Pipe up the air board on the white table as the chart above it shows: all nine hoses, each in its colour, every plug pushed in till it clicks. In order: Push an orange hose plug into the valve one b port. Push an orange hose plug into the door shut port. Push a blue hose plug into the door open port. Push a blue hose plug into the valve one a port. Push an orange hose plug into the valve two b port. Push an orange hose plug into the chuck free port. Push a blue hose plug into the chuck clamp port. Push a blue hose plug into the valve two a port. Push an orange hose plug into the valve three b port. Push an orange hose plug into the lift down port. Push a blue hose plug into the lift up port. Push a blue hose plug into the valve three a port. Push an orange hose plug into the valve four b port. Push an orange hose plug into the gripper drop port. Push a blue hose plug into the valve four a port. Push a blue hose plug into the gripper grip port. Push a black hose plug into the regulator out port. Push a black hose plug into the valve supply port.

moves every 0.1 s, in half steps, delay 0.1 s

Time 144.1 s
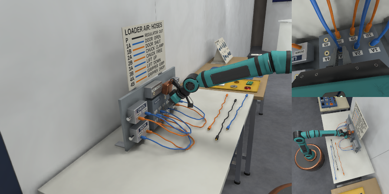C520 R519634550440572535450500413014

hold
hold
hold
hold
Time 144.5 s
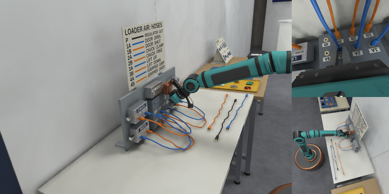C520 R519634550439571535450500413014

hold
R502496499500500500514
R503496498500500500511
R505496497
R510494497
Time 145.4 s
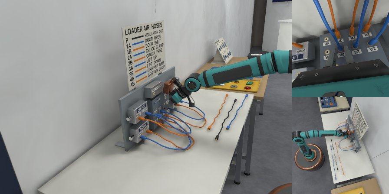C520 R523630548438571533454500411025

R570472479498456501500
R576486479498454501500
R578496480500454500500
R580502481500452500500
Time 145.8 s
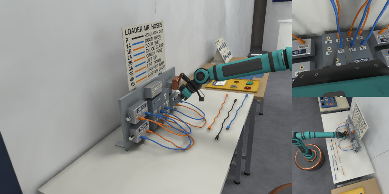C520 R534627545432571517475500403025

R578506480500452500500
R578508482500452500500
R579512482500452500500
R580514483500452500500
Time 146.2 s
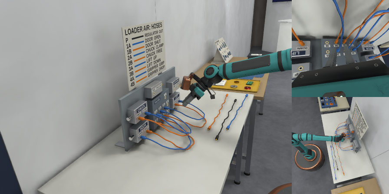C520 R547628542429571498503500400025

R579516485500452500500
R579518486498452500500
R579520486498452498500
R579520487499452498500
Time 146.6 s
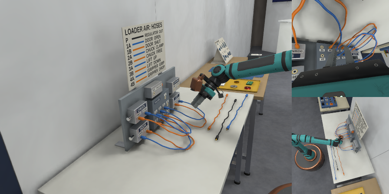C520 R562632539433570476534500406025

R579522488501452498500
R580522492499452497500
R580524495499452497500
R579524495499452497500
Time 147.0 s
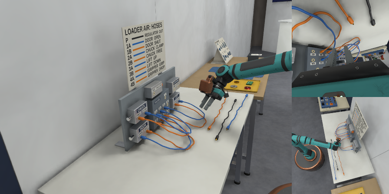C520 R574635537441570461556501417025

R574522494500456497500
R568516494500460497500
R547510495500474497500
R524506497500486497500
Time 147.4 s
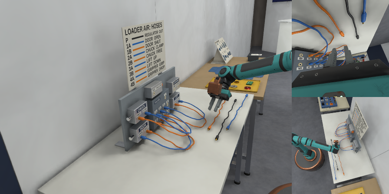C520 R586638537452570447575501434025

hold
hold
hold
R502498499
